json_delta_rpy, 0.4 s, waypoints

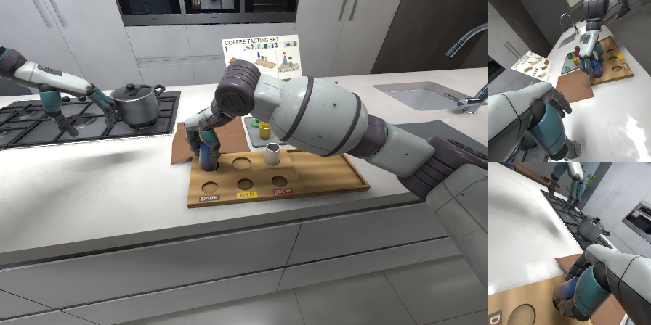R 680 116 993, 2 2 -100, 64 77 3, 44, tips 21 22 153, 30 83 154, 5 89 154. L 697 424 1079, 0 0 -100, -58 82 0, 64, tips 22 -16 153, 30 -101 154, 6 -100 154. Base. Head 0 42. Camera 231 0 1359, 74 0 -67, 0 -100 0

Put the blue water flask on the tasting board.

{"right": {"position": {"x": -0.7, "y": 1.6, "z": 2.8}, "rotation": {"roll": -6.1, "pitch": -0.5, "yaw": 0.0}, "grip": 0.24, "thumb": {"thumb_x": 1.8, "thumb_y": 24.5, "thumb_z": -4.8}, "index": {"index_x": -0.5, "index_y": -13.5, "index_z": -3.6}, "middle": {"middle_x": 1.4, "middle_y": -8.6, "middle_z": -1.8}}, "left": {"position": {"x": 1.0, "y": 0.0, "z": -0.1}, "thumb": {"thumb_x": 0.2, "thumb_y": 0.2, "thumb_z": 0.0}, "index": {"index_x": 0.0, "index_y": -0.2, "index_z": 0.0}, "middle": {"middle_x": -0.2, "middle_y": -0.8, "middle_z": 0.0}}, "base": {"forward": 0.1, "left": 0.2, "turn_left": 0.0}}
